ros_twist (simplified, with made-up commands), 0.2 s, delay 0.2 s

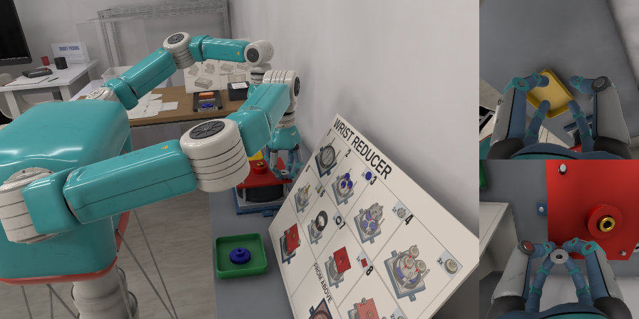R 527 -52 91, 0 0 -100, 69 72 0, 20, tips 0 -16 122, 16 0 122, 0 18 122, -17 0 122. L 533 273 110, 0 1 -100, 99 14 0, 44, tips 0 29 123, 28 0 123, 0 -29 124, -29 0 123. Base. Camera 363 -820 510, 7 90 -43, 99 -11 -8

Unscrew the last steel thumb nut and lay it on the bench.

right_twist: {linear: {x: -0.002, y: -0.006, z: 0.000}, angular: {x: -0.01, y: 0.00, z: -0.11}}
right_gripper: {position: 0.025}
right_thumb: {thumb_x: 0.000, thumb_y: -0.035, thumb_z: 0.012}
right_index: {index_x: 0.044, index_y: 0.000, index_z: 0.016}
right_middle: {middle_x: 0.000, middle_y: 0.046, middle_z: 0.017}
right_ring: {ring_x: -0.045, ring_y: 0.000, ring_z: 0.017}
left_twist: {linear: {x: 0.000, y: 0.000, z: 0.000}, angular: {x: 0.00, y: 0.00, z: 0.00}}
left_gripper: {position: 0.044}
left_thumb: {thumb_x: 0.000, thumb_y: 0.000, thumb_z: 0.000}
left_index: {index_x: 0.000, index_y: 0.000, index_z: 0.000}
left_middle: {middle_x: 0.000, middle_y: 0.000, middle_z: 0.000}
left_ring: {ring_x: 0.000, ring_y: 0.000, ring_z: 0.000}
cmd_vel: {linear: {x: 0.000, y: 0.000}, angular: {z: 0.00}}
